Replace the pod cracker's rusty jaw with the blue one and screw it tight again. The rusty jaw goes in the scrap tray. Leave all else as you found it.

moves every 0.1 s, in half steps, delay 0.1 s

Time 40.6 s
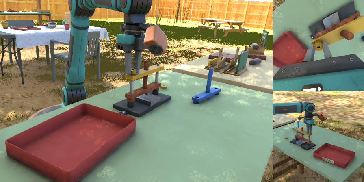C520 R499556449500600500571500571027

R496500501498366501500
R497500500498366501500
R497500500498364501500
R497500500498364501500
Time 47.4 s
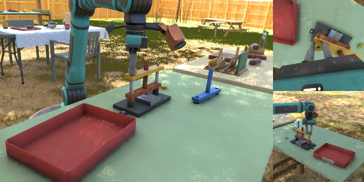C520 R498556449500600500492500600027

R497498500500356500500
R497498500500358500500
R497498500500358500500
R498498501500360500500
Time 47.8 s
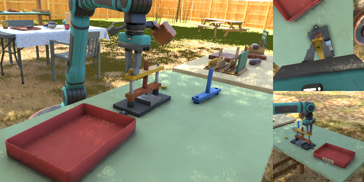C520 R498556449500600500421500562027

R498498501500374500500
R498498501500394500500
R497498500500432500500
R497500500500464500500
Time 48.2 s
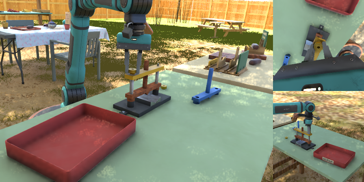C520 R498556449500600500400500496027

hold
hold
hold
hold
R497500500500528500511
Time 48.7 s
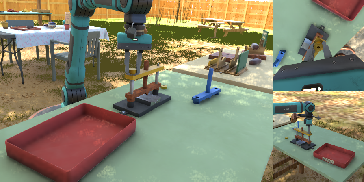C520 R498556449500600500401500487027

R498500501500560500500
R498500501500598500500
R497498502499622498500
R496498501499636498500
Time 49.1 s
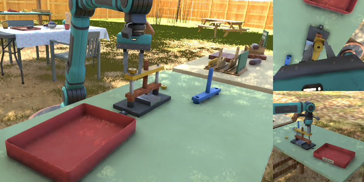C520 R499556449500600500401500514038

R496498501499642498500
R497500500499644498500
R497500500499644498500
R497500500499644498500
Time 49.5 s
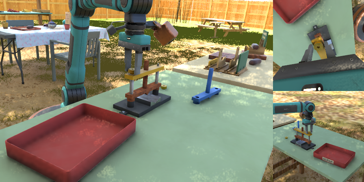C520 R498556449500600500441500581038

R497500500500644497500
R497500500499644498500
R497500500500644500500
R497500502500644500500
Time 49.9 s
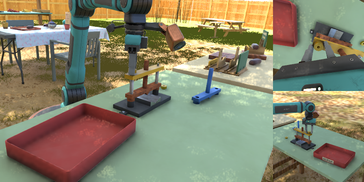C520 R498556449500600500520500598038

R498500501500644500500
R497498500499644498500
R497498500499642498500
R496500501500642500500
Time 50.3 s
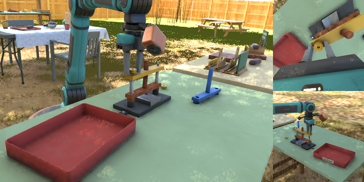C520 R499556449500600500586500551038

R497500502500644500500
R497500500500644500500
R497500500500644500500
R497500500500644500500
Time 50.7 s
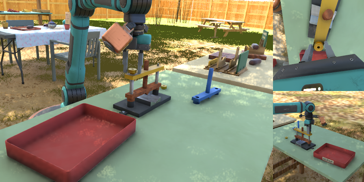C520 R498556449501600500596499472038

R497500500501644502500
R498498501501644502500
R498500501502644499500
R497500500502644499500
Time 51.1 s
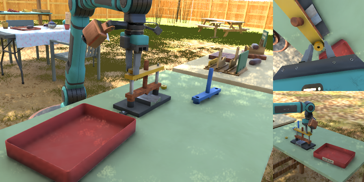C520 R498556449500600499544499410038

R497500500502640499500
R497500500500626500500
R497500500500604500500
R496498501500568500500
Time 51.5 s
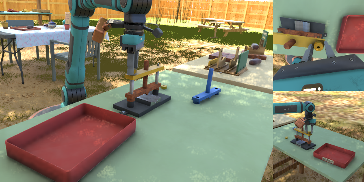C520 R499556449500600499465499406038

R497498500502530499462
R497500500502484499500
R497500500502442499500
R497500500500404500500
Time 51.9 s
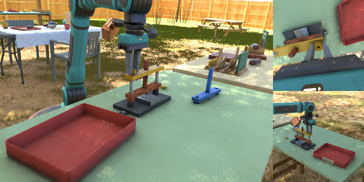C520 R498556449500600500442500418027

R497500500500378500500
R497500500500364500500
R497500500500358500500
R497500500500356500500
